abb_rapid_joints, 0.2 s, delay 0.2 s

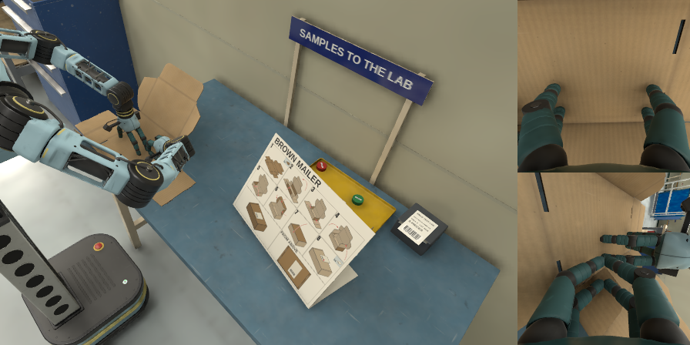R joints 42 44 -75 82 121 -47 -90, 436 -70 45, -5 82 -58, -3 58 82, 0, tips 19 -5 131, 19 7 131, -19 6 131, -19 -6 130. L joints 61 23 -95 90 62 -74 -17, 413 51 14, 0 0 -100, -1 100 0, 112, tips 18 66 131, 19 -67 131, -19 -67 130, -19 66 130. Torso joints 774. Base. Camera 18 -972 956, 51 45 -73, 71 -70 6
T_ROB_R: MoveAbsJ [41.8,44.0,-74.6,82.1,120.7,-47.4,-90.1], vmax, fine, tool0;
T_ROB_R: g_MoveTo 0.0;
T_ROB_R: Set_thumb [18.9,-5.2,131.0];
T_ROB_R: Set_index [18.6,7.4,131.2];
T_ROB_R: Set_middle [-18.6,6.4,130.8];
T_ROB_R: Set_ring [-18.6,-6.5,130.3];
T_ROB_L: MoveAbsJ [60.8,23.1,-95.5,89.9,62.1,-74.0,-17.5], vmax, fine, tool0;
T_ROB_L: g_MoveTo 111.7;
T_ROB_L: Set_thumb [18.4,65.8,131.1];
T_ROB_L: Set_index [18.6,-66.6,130.8];
T_ROB_L: Set_middle [-18.6,-66.5,130.4];
T_ROB_L: Set_ring [-18.6,65.6,130.5];
Set_torso [774.1];
Set_base [0.0,0.0,0.0];

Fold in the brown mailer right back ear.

T_ROB_R: MoveAbsJ [37.7,55.1,-69.7,86.2,125.4,-52.7,-96.7], vmax, fine, tool0;
T_ROB_R: Set_thumb [18.9,-2.4,129.8];
T_ROB_R: Set_index [18.6,3.0,129.1];
T_ROB_R: Set_middle [-18.6,2.6,129.4];
T_ROB_R: Set_ring [-18.6,-2.9,128.7];
T_ROB_L: MoveAbsJ [60.3,23.0,-95.9,89.2,61.7,-73.2,-17.9], vmax, fine, tool0;
T_ROB_L: g_MoveTo 100.8;
T_ROB_L: Set_thumb [17.7,63.0,132.1];
T_ROB_L: Set_index [18.6,-62.0,132.5];
T_ROB_L: Set_middle [-18.6,-64.0,131.7];
T_ROB_L: Set_ring [-18.6,62.3,131.5];
Set_base [0.0,0.1,0.0];
